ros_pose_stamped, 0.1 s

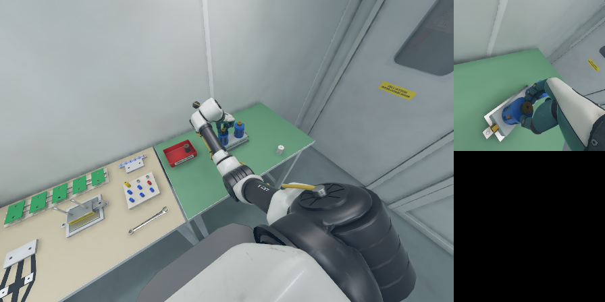R 570 -372 148, 1 1 -100, 38 -92 -1, 32, tips 15 24 124, 24 71 125, 6 70 125, -10 41 64, -22 39 58. Base. Head -34 50. Camera 56 -47 701, 53 -36 -77, -56 -83 0
pose: {position: {x: 0.5701, y: -0.3722, z: 0.1479}, orientation: {x: -0.981, y: -0.194, z: -0.006, w: 0.005}}
gripper: {position: 0.0317}
thumb: {thumb_x: 0.0146, thumb_y: 0.0237, thumb_z: 0.1240}
index: {index_x: 0.0238, index_y: 0.0705, index_z: 0.1252}
middle: {middle_x: 0.0063, middle_y: 0.0703, middle_z: 0.1252}
ring: {ring_x: -0.0098, ring_y: 0.0409, ring_z: 0.0638}
little: {little_x: -0.0216, little_y: 0.0391, little_z: 0.0578}
base: {forward: 0.0000, left: 0.0000, turn_left: 0.000}
head: {pan: -0.597, tilt: 0.874}

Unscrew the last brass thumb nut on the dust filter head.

pose: {position: {x: 0.5711, y: -0.3720, z: 0.1488}, orientation: {x: -0.999, y: 0.036, z: 0.000, w: -0.002}}
gripper: {position: 0.0233}
thumb: {thumb_x: 0.0146, thumb_y: 0.0277, thumb_z: 0.1240}
index: {index_x: 0.0238, index_y: 0.0665, index_z: 0.1252}
middle: {middle_x: 0.0063, middle_y: 0.0653, middle_z: 0.1252}
ring: {ring_x: -0.0099, ring_y: 0.0399, ring_z: 0.0663}
little: {little_x: -0.0206, little_y: 0.0390, little_z: 0.0595}
base: {forward: 0.0000, left: 0.0001, turn_left: 0.000}
